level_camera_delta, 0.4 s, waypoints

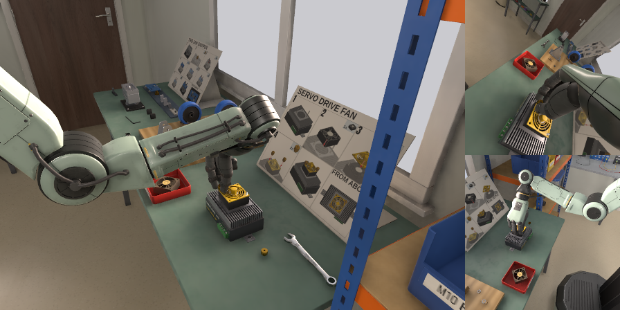R -28 483 680, 0 100 0, -51 0 86, 5, tips 19 44 149, 31 68 150, 8 68 150, -13 48 78. Camera 592, 0 50 86, 100 0 0

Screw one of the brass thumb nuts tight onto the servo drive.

R500500500500523500495t503524492i498487495m499492496r500500495
